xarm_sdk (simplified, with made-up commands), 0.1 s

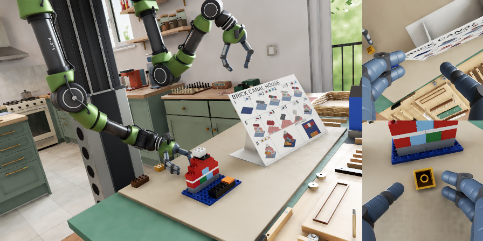R 319 55 43, 89 -21 -41, -23 -97 0, 49, tips 0 -34 145, 12 33 147, -12 33 147. L 439 320 376, 0 0 -100, 69 72 0, 46, tips 0 32 146, 12 -30 146, -12 -31 147. Base. Camera 1008 -573 467, -70 67 -25, 71 68 -17
right.set_servo_cartesian([319.4, 55.5, 42.7, 179.9, -65.8, -13.3])
right.set_gripper_position(332)
right.move_thumb(0.0, -33.8, 145.3)
right.move_index(11.5, 32.7, 146.8)
right.move_middle(-11.5, 32.6, 146.5)
left.set_servo_cartesian([439.1, 320.0, 375.7, -179.9, -0.1, 136.0])
left.set_gripper_position(307)
left.move_thumb(0.0, 32.0, 145.7)
left.move_index(11.5, -30.4, 146.3)
left.move_middle(-11.5, -30.8, 146.7)
base.move(0.0, 0.0, 0.0)

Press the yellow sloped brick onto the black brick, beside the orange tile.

right.set_servo_cartesian([319.5, 55.7, 70.1, 182.4, -65.6, -16.1])
right.set_gripper_position(337)
right.move_thumb(0.0, -33.4, 145.5)
right.move_index(11.5, 32.7, 146.5)
right.move_middle(-11.5, 32.4, 146.5)
left.move_middle(-11.5, -31.1, 146.6)
base.move(-0.1, -0.1, 0.0)
